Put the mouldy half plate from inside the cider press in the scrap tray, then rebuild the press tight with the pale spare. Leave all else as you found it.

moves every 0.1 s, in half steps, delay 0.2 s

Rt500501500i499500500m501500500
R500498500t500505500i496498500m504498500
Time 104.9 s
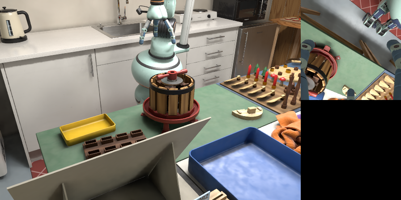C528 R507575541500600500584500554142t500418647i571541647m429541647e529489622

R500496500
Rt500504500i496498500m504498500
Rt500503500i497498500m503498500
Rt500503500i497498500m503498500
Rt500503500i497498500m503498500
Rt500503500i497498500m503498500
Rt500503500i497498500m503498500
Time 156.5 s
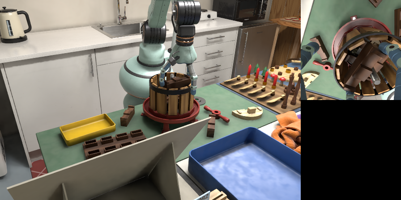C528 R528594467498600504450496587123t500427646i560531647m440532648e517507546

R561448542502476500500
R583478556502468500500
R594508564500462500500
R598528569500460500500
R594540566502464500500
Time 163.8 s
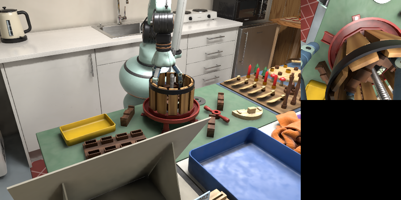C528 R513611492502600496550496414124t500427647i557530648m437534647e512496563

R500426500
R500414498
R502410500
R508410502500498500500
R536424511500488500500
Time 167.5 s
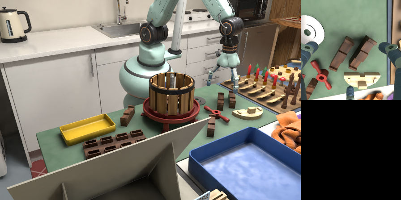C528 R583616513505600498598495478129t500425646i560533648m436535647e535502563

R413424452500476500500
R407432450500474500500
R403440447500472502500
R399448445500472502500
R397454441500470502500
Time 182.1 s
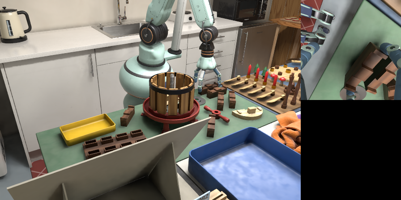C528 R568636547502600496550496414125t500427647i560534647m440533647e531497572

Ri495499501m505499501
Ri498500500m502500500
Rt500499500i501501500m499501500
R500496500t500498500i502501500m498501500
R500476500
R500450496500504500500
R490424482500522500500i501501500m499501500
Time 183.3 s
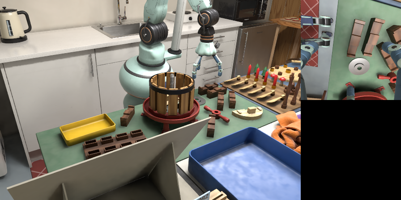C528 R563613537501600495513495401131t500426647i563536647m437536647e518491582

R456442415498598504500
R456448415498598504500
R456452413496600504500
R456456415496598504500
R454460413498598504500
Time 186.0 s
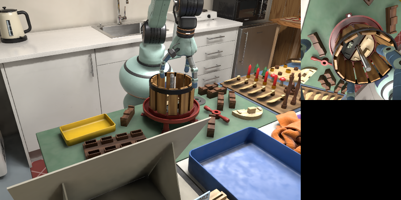C528 R526589468495599509450490586123t500413641i553531649m447530649e517507546

Rt500495497i490494500m510494500
Rt500496497i490494499m509495499
Rt500497498i492496499m507496499
Rt500497498i494497499m505497499
Rt500496497i496498498m504498498
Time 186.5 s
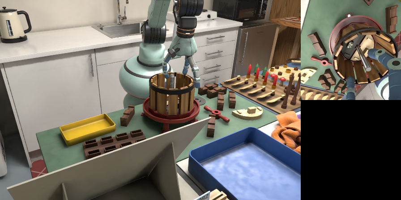C528 R526589468495599509450490586109t500400635i538522650m462521650e517507546

R500504500t500496497i497498498m504498498
R502524500t500495497i497498498
R502546502t500494496m502499499
R502562500t500494496m502499499
R500570500
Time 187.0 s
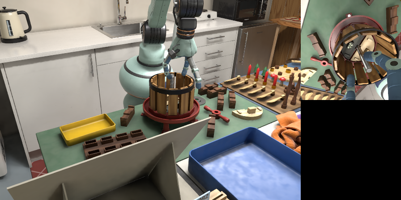C528 R527592469495599509450489586102t500394630i531518647m469518647e518507546

R500574500
R500574500
R500564502
R500550502
R500540500
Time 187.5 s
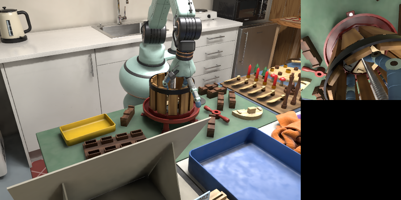C528 R527611468495599509450489586104t500388626i530517647m471517646e519512540

R500530500
R500516500
hold
hold
Ri495497500m505497501
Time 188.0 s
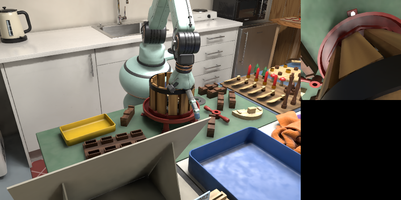C528 R527621469495599509450489586104t500388626i530517647m471517646e519515537

Ri496498501m504498501
Ri496498501m504498501
Ri496498501m504498501
Ri496498501m504498501
Ri496497501m504498501
Ri496497501m504498501
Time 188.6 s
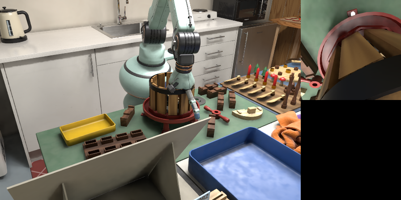C528 R527621469495599509450490586098t500388626i526515648m474515647e519515537

Ri496497501m504498501
Ri496498501m504498501
Ri495498501m504498501
Ri494499500m505498500
Ri493499499m506498499
Ri492497497m508497497
Ri490496497m510496497
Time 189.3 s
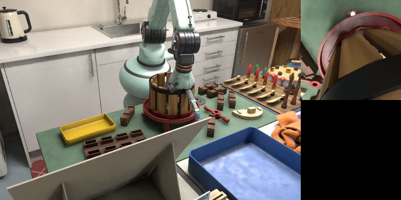C528 R527620469495599509450490586092t500388626i521512651m478512651e519515537

hold
hold
Ri491498498
Rm509499498
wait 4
R500480500
R500456500
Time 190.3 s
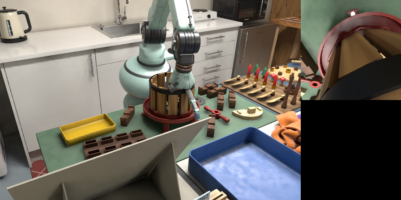C528 R527620469495599509450490586090t500388626i521510651m478510651e519515537

R500442500
R500436500
R500432498
R500434500
R500436500
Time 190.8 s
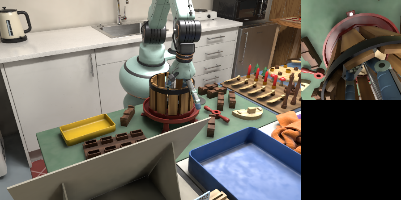C528 R527609469495599509450490586090t500388626i521509651m478510651e519511541

R500436500
R500434498
R500434500
R500434500502498500500
R494432498500492500500
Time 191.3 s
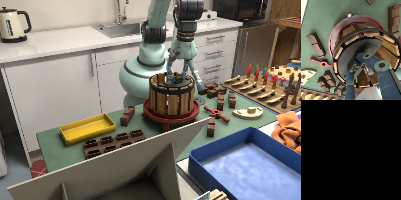C528 R527591469495599509450490586090t500388626i521509651m478510651e518507546

R472438495500470500500
R446448495502444500500
R424474492502424500500
R412502490500410502500
R410522490500404502500
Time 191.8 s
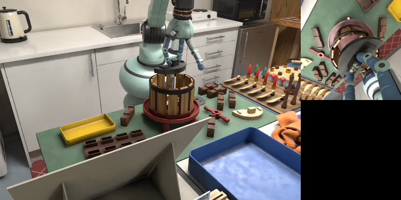C528 R521574468493599508432490572090t500388626i521509651m478510651e515505549

R408534490502404502500
R408542490502404502500
R408546492500404500500
R408550492500402500500
R408552492498404502500
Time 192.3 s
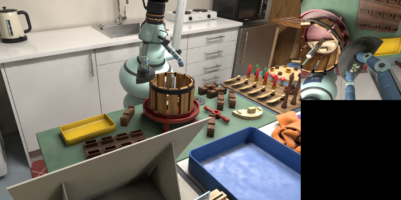C528 R496580465489599500401489494090t500388626i521509651m478510651e509503550

R408556490498404502500
R408560490500402500500
R408562492500404500500
R408564492498404502500
R408564490498404502500
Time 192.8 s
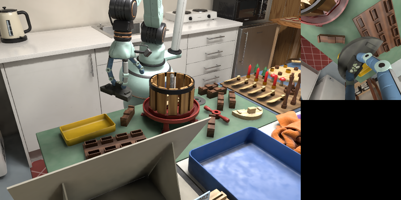C528 R471595462494599490444488418090t500388626i521509651m478510651e499506546

R410564490498404500500
R418560490498414500500
R430552492498426500500
R450538495500446502500
R466526497500464502500
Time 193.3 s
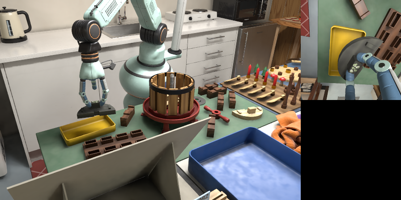C528 R446613459504599487528487405090t500388626i521509651m478510651e483517536

R484512500498482500500
R496502500
R500498500500500502500
hold
hold
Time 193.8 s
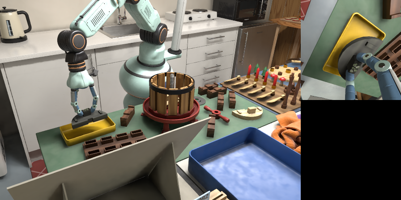C528 R438619458508599489555486418090t500388626i521509651m478510651e476523533

R502520496500502500500
R502540494502504500500
R500550496
R500546498
R500540500
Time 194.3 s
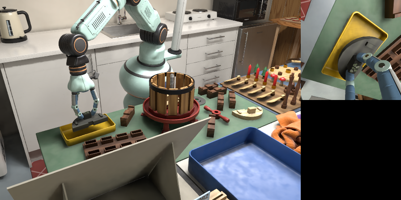C528 R438623458507599490554488417090t500388626i521509651m478510651e476525531

R500528500
R500514502
hold
hold
R500502500
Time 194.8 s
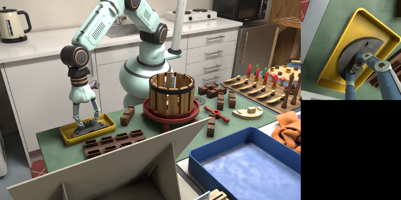C528 R438632457507599490554488416090t500388626i521509651m478510651e475529528

Ri506503500m494504500
Ri505503500m495503500
Rm495503500
Ri504503499m495503499
Ri503504499m496503499
Ri503504499m497503499
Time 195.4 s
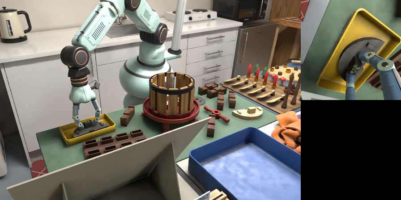C528 R438632457507599490554488416097t500388626i525512651m473513651e474529528

Ri503504499m497504499
Ri504503499m497503499
Ri504503499m498502499
Ri502501499m499501499
Ri500500499m501500499
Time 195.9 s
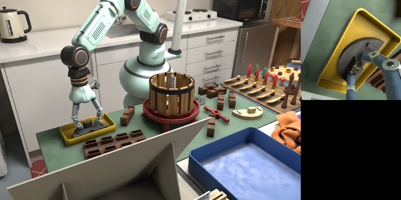C528 R438632457507599490554488416105t500388626i530517649m469518649e474529528

Ri499500499m501500499
Ri499499498m501499498
R500496500m501499499
R500476500m501499499
R502448500
R508416500500496500500
R516394500500492500500
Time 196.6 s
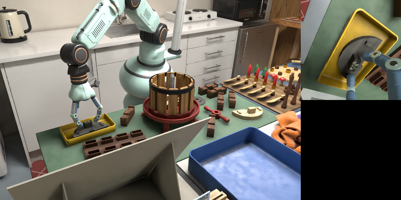C528 R438629457507599490553488416104t500388626i530517647m470517647e475528529

R536386505502482500500
R558392507502472500500
R580406510500462500500
R594424512502454500500
R608438515502446500500
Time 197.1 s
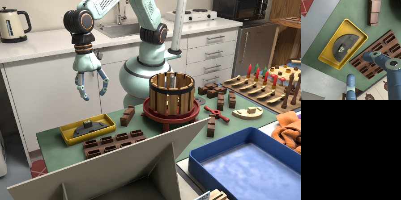C528 R448600458508599491567488427104t500388626i530517647m470517647e482517537

R616452515502442500500
R622464515502440500500
R624476515502440498500
R624484515500440498500
R626490517500438500500
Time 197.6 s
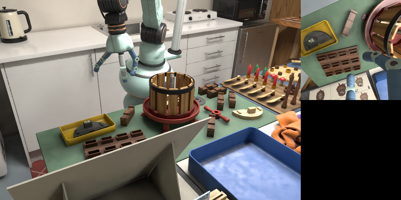C528 R479586463510599497595490470104t500388626i530517647m470517647e497506545

R628496517500438500500
R628502517502440500500
R624508517502440500500
R626512517500438498500
R626516517500438498500
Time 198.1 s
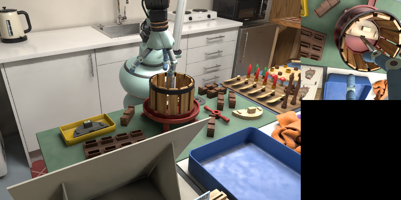C528 R514585468509600503596491528104t500388626i530517647m470517647e509503550

R624518515500440500500
R624522515500442500500
R624526517500440498500
R622530517500440498500
R622532517498442498500
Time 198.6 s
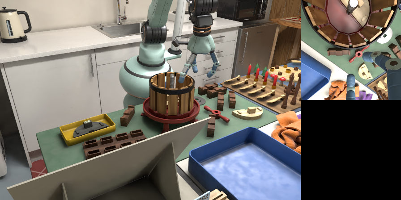C528 R549590473505600507564491576104t500388626i530517647m470517647e521506549

R622538517498442498500
R618542515500444498500
R616546515500444498500
R614552517498446498500
R604558515498450498500
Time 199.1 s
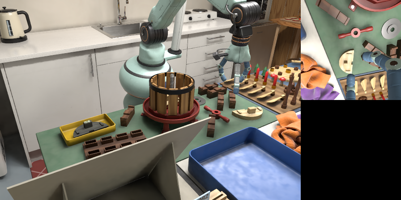C528 R582600477501600509513491599104t500388626i530517647m470517647e536515544

R588562512500458500500
R558556507500472498500
R530546505498484498500
R510526502
hold
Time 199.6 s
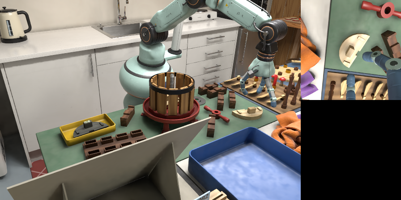C528 R605615480498600508475492597104t500388626i530517647m470517647e552529540

hold
hold
R502520498
R504542496
R504556496
R500558498500498500500
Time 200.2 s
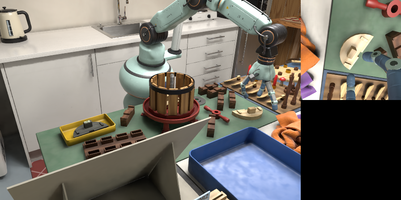C528 R605619481498600507474492596104t500388626i530517647m470517647e553531539

R500548500
R500532500
hold
R500504500
hold
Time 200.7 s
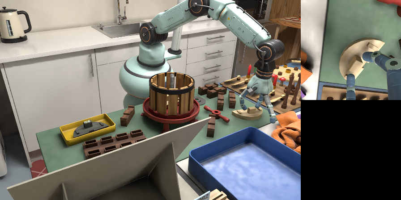C528 R606632480498600507473492596104t500388626i530517647m470517647e556537536

hold
Ri495497501m506497500
Ri496498501m504498501
Ri496498501m504498501
Ri496498501m504498501
Ri496498501m504498501
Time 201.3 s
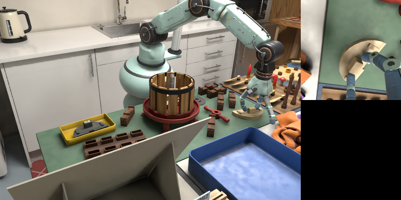C528 R606633480498600507473492596099t500388626i527515647m474515647e556537536

Ri496498501m504498501
Ri496498501m504498501
Ri496498501m504497501
Ri496498501
Ri496498501m504498501
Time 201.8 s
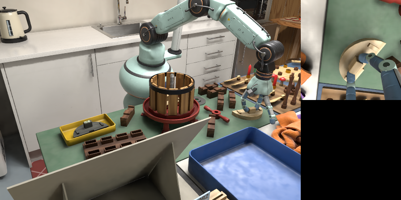C528 R606633480498600507473492596093t500388626i522513649m478513649e556537536

Ri494498500m506498500
hold
Ri493497497m507497497
Ri490495497m510496497
hold
Ri490498497
Rm510499497
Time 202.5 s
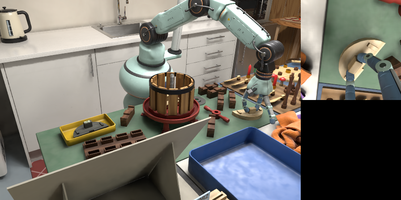C528 R606633480498600507473492596090t500388626i521510651m478510651e556537536

hold
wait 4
R500476500
R498448500500506500500
R484426498500532500500
R470418495500562500500
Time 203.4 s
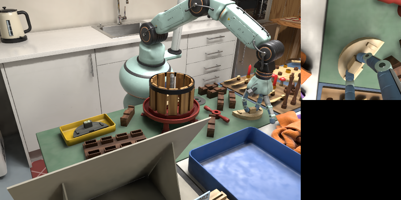C528 R606631480498600507473492596089t500388626i521509651m479509651e555536537

R460426493502582500500
R456438493502594500500
R454448493500598500500
R454452495500598500500
R454456495502598500500
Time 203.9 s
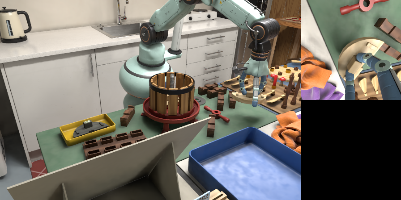C528 R598612479503600508532492594089t500388626i521509651m478509651e547524541

R454458495502600500500
R454462493500600500500
R454464495500600502500
R454466495500600502500
R456468495500600500500
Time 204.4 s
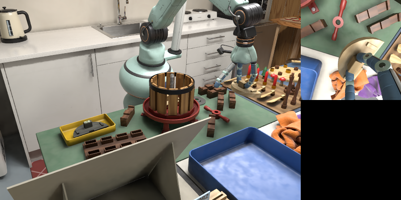C528 R586600477509600502595491530089t500388626i521509651m478509651e537513547

R454468495500600500500
R454468493500598500500
R454470493500600500500
R456472495500600500500
R456472495500598500500
